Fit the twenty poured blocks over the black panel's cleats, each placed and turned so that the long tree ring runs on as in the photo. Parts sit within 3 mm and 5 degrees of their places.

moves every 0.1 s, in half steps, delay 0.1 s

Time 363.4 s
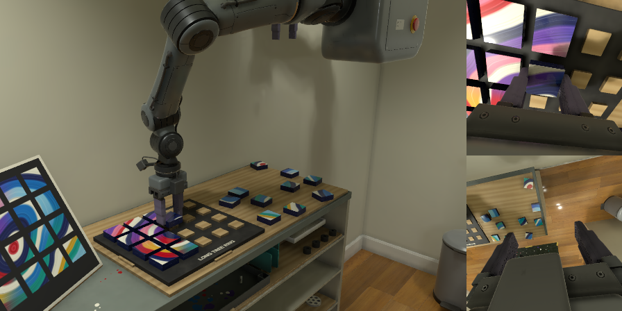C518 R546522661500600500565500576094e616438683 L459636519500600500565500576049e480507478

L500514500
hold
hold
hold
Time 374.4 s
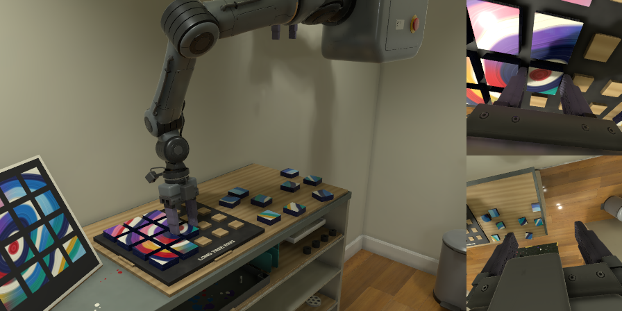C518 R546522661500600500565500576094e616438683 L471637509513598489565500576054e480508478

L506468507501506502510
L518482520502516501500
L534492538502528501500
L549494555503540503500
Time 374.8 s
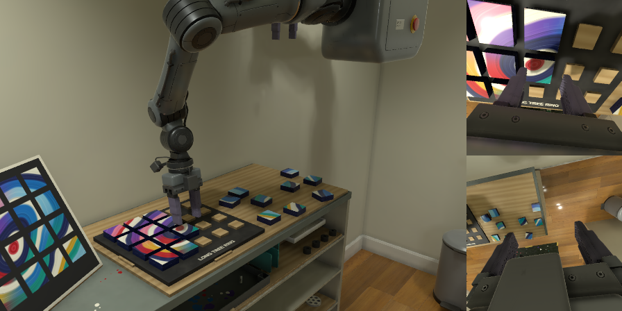C518 R546522660500600500565500576094e616438683 L473631511511599489571500570054e482505474

L563494568505550503500
L572496577505558503500
L576498585507562502500e475526551
L576500585507562502500e472528562
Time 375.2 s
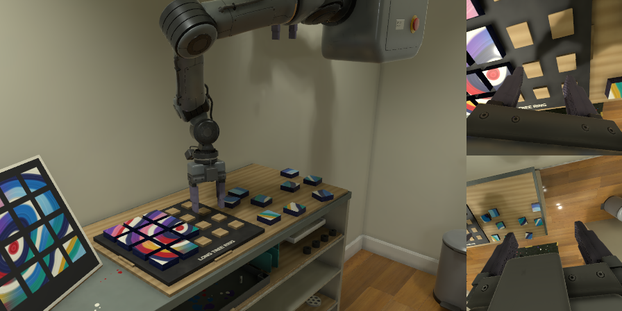C518 R546522661500600500565500576094e616438683 L487630527504599489593500536064e479508479

L574502585506562500500
L578506584506562500500
L578510584508562500500
L578514584508560498500
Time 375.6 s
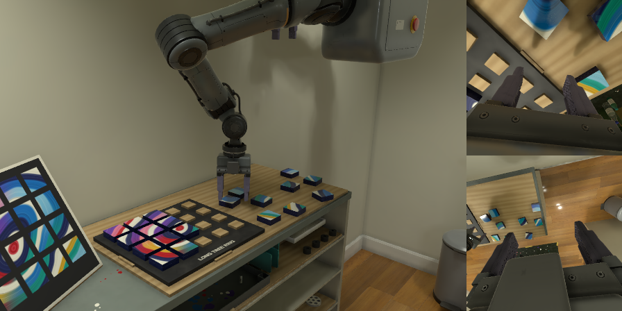C518 R546522661500600500565500576094e616438683 L504631546499600494599500488064e474516495

L575516581506558498500
L569516574505554496500e500538598
L556512557505544496500
L537508542504530499500
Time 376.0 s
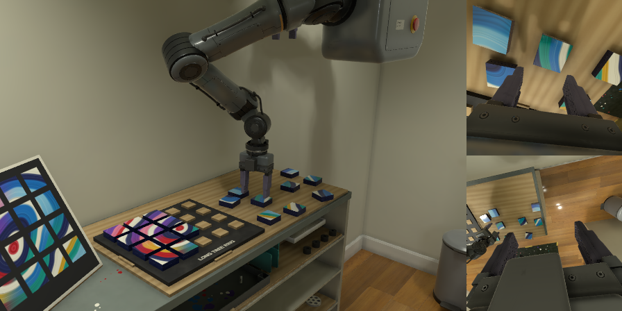C518 R546522661500600500565500576094e616438683 L519634561499600498587500451064e472527516

L523506523501516498500
hold
L500500500500500500500
hold
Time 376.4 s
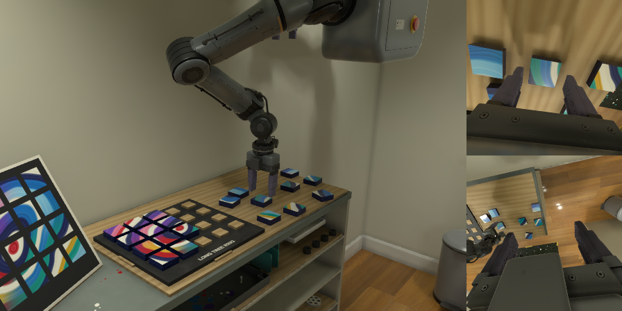C518 R546522661500600500565500576094e616438683 L524635567500600500579500439064e473529524

hold
L498518499
L498534499
L499532498
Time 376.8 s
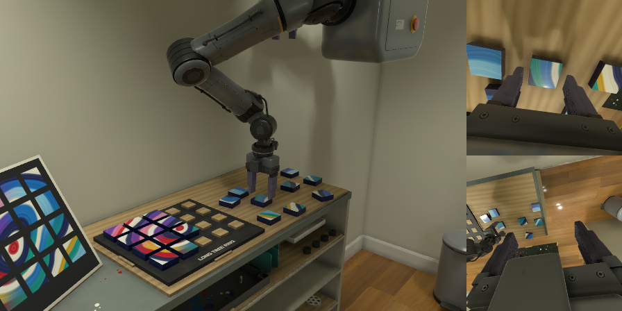C518 R546522661500600500565500576094e616438683 L524638567500600500579500439064e474530524

L500524500
L498512501
hold
hold
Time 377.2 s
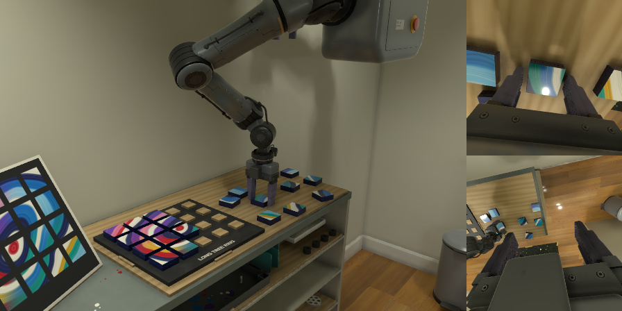C518 R546522661500600500565500576094e616438683 L524642567500600500579500439064e475533524

L500500500500500500476
hold
hold
hold
hold
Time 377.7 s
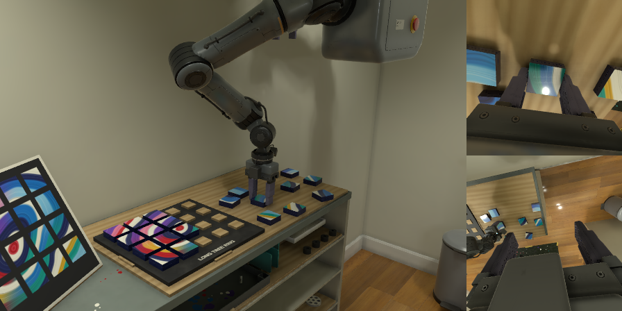C518 R546522661500600500565500576094e616438683 L524642567500600500579500439051e475532524

hold
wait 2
L500476500
L500454500500498500500
L493460490500488500500
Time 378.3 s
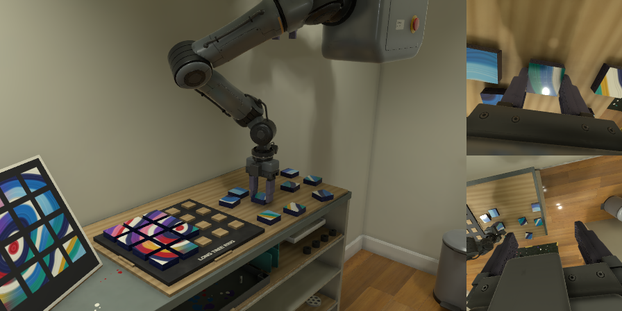C518 R546522661500600500565500576094e616438683 L524638567500600500579500439049e474532524

L488476479500474500500
L480478466500456500500
L475476455500442500500
L470478444500432500500
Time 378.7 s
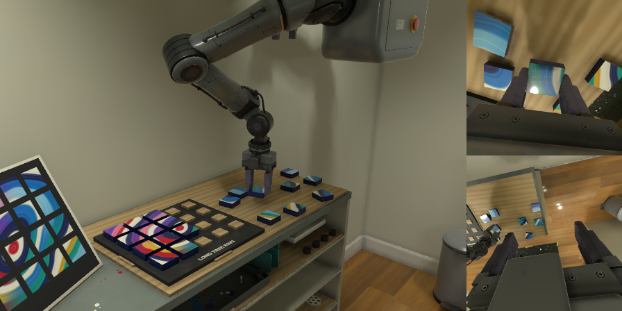C518 R546522661500600500565500576094e616438683 L521633563500600500590500456049e473527516

L467480441500426500500
L464484439500424500500
L464488439500424500500e513460421
L466492439500424500500
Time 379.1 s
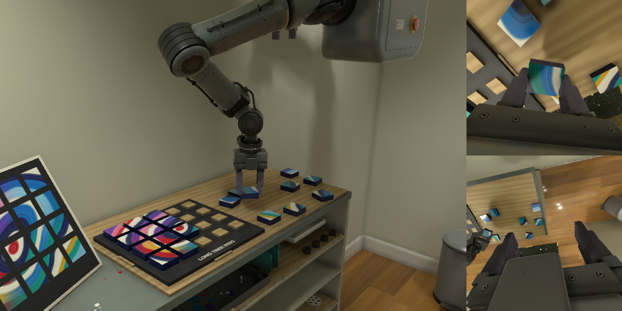C518 R546522661500600500565500576094e616438683 L513628548500600500598500518049e474521497

L465494441500424500500
L466496439500422500500
L464498439500422500500
L466500439500424500500
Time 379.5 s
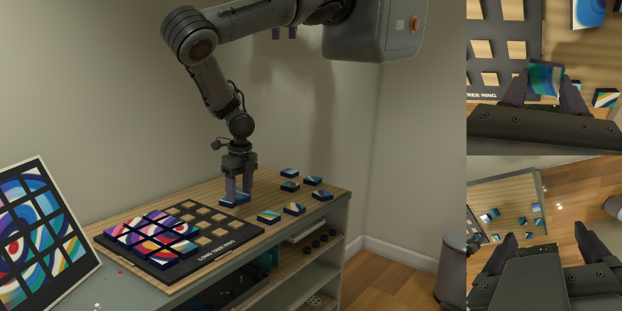C518 R546522661500600500565500576094e616438683 L505627535500600500571500570049e479512481

L464500439500424500500
L464502439500424500500
L466504439500424500500
L464506439500422500500
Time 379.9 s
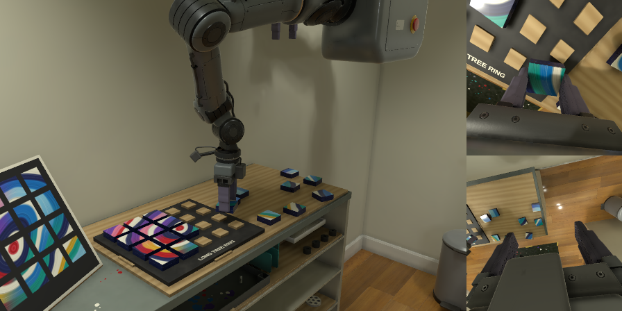C518 R546522661500600500565500576094e616438683 L498627523500600500527500596049e486504469

L464506439500422500500
L464506439500424500500
L466508439498426501500
L468508445498430501500
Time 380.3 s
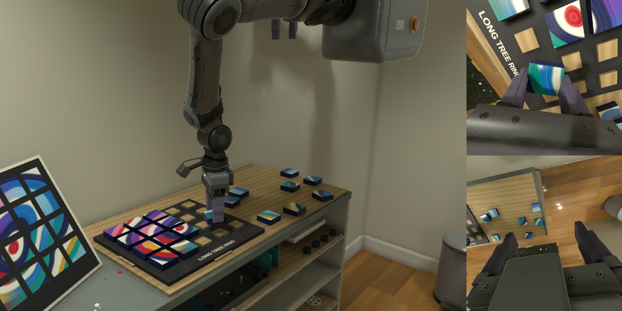C518 R546522661500600500565500576094e616438683 L490629508500600500461500592049e491498463

L472508452500438500500
L480506464500454500500
L487502477500470500500
L493500490500486500500
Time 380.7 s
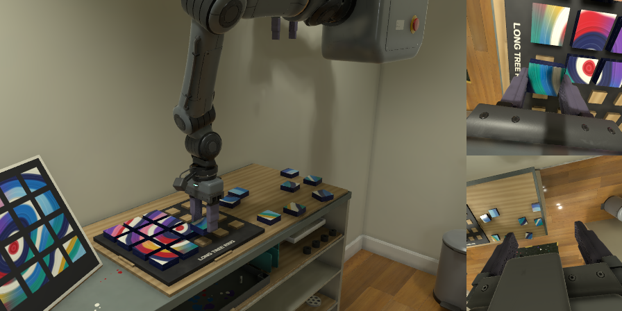C518 R546522660500600500565500576094e616438683 L484630498500600500427500568049e493496460

L499500496500496500500
hold
hold
L502520499
L502538499
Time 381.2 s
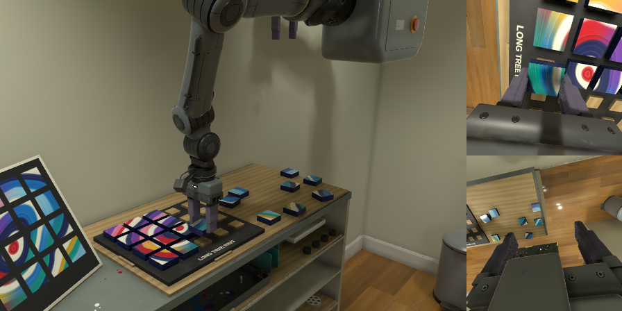C518 R546522661500600500565500576094e616438683 L484630498500600500424500565049e494495460

L502536501
L500524500
L498518499
L500514500
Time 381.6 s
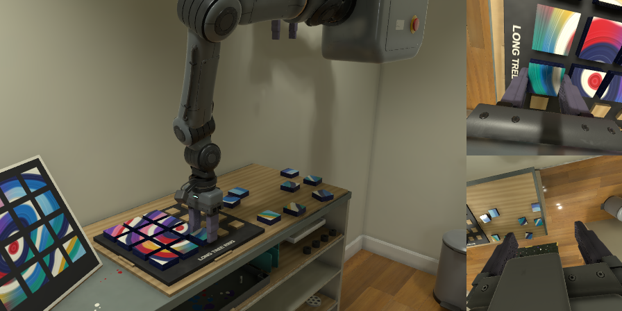C518 R546522661500600500565500576094e616438683 L484637498500600500424500565049e491500463

hold
L500502500
L499500498
hold
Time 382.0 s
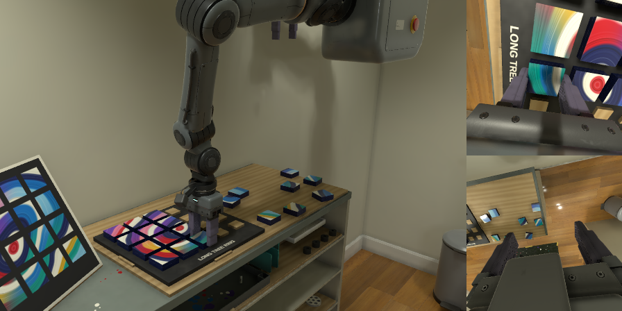C518 R546522661500600500565500576094e616438683 L484639498500600500424500566049e490502464

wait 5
L501500498500500500510
L501500498500500500505
hold
hold
hold
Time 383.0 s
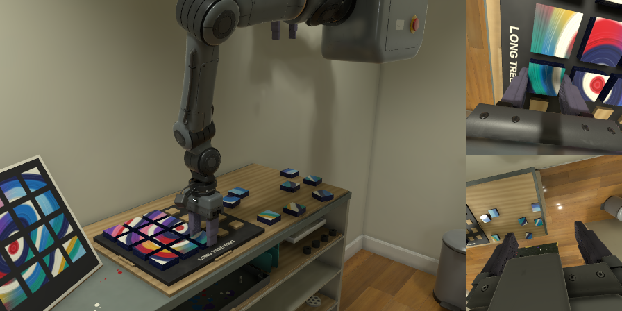C518 R546522661500600500565500576094e616438683 L484639498500600500425500566049e490501464

hold
L498494501
L498484501
L498472501
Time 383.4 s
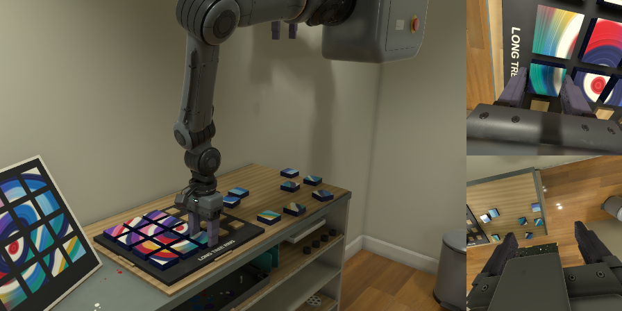C518 R546522661500600500565500576094e616438683 L484639497500600500424500566054e490501464

L501464502
L505468509500500500510
L513484525
L525496551
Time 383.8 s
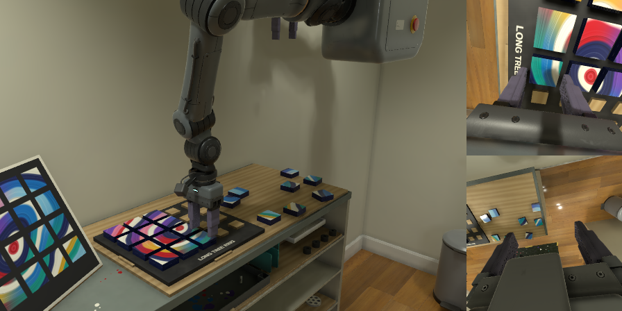C518 R546522660500600500565500576094e616438683 L484632498500600500424500566054e493496461

L537498573
L546496589
L551494600e463540546
L553496608
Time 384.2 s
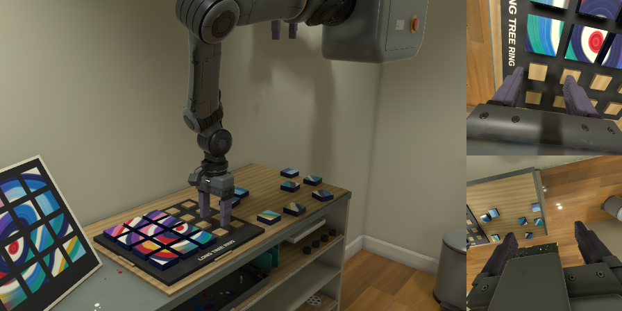C518 R546522660500600500565500576094e616438683 L492631512500600500424500566064e489502465

L553496608500502500500
L559498606
L555498607
L556498609e463562612
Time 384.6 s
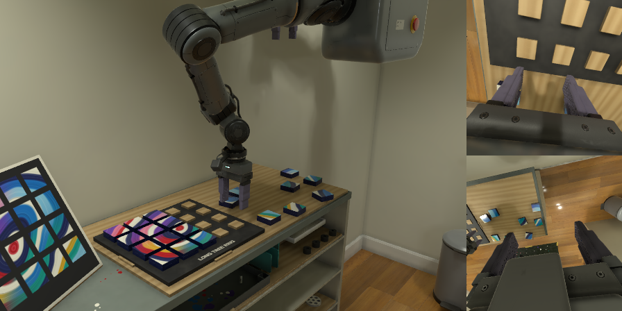C518 R546522661500600500565500576094e616438683 L503630533500600500425500566064e480513480

L555500607e471558625
L555502607
L557502607
L557504607
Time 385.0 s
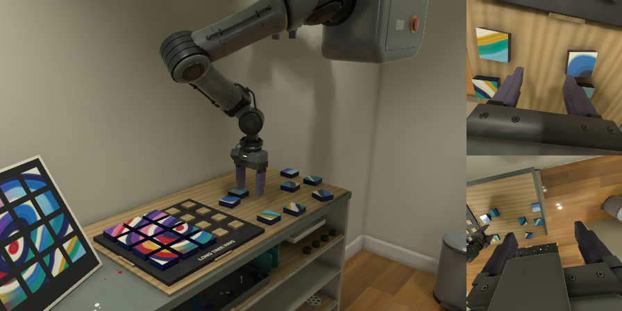C518 R546522661500600500565500576094e616438683 L516630560500600500425500566064e474527507

L555504607
L555506607e528534629
L555506607
L555506607
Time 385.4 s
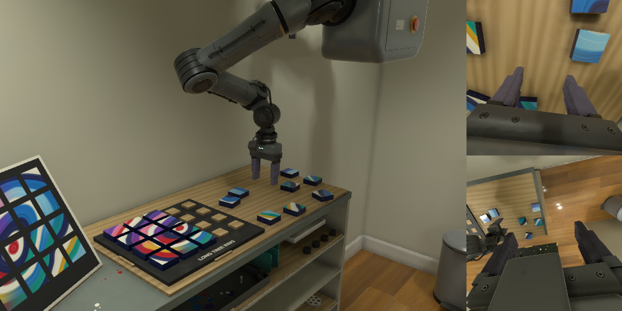C518 R546522661500600500565500576094e616438683 L527631581500600500425500566064e478537535

L555508607500502500500e548504619
L555510605e554492618
L553510608e565498604
L553510601
